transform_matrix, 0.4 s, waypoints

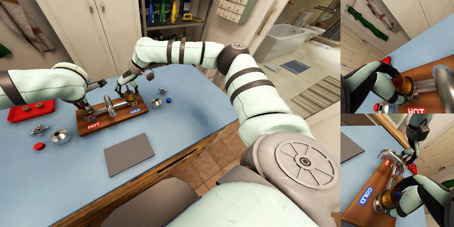R 559 -95 92, 0 -2 -100, 26 97 -2, 47, tips 13 9 105, 20 69 105, 6 70 105. L 559 86 89, -1 -1 -100, -86 -51 1, 48, tips 13 -9 105, 20 -69 106, 5 -70 105. Base. Camera 150 -42 465, 49 -36 -79, -49 -87 8
right matrix: -0.967 0.255 -0.005 0.559 0.255 0.967 -0.023 -0.095 -0.001 -0.023 -1.000 0.092; gripper: 0.047; thumb: 0.013 0.009 0.105; index: 0.020 0.069 0.105; middle: 0.006 0.070 0.105
left matrix: 0.506 -0.862 -0.008 0.559 -0.862 -0.506 -0.009 0.086 0.003 0.012 -1.000 0.089; gripper: 0.048; thumb: 0.013 -0.009 0.105; index: 0.020 -0.069 0.106; middle: 0.005 -0.070 0.105
base: 0.000 0.000 0.000

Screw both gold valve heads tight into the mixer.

right matrix: -0.897 -0.442 -0.001 0.560 -0.442 0.897 -0.009 -0.095 0.005 -0.008 -1.000 0.093; gripper: 0.048; thumb: 0.013 0.010 0.105; index: 0.021 0.068 0.105; middle: 0.006 0.069 0.105
left matrix: 0.947 -0.322 -0.006 0.559 -0.322 -0.947 0.003 0.086 -0.007 -0.001 -1.000 0.090; thumb: 0.012 -0.009 0.105; index: 0.020 -0.070 0.106; middle: 0.005 -0.070 0.106
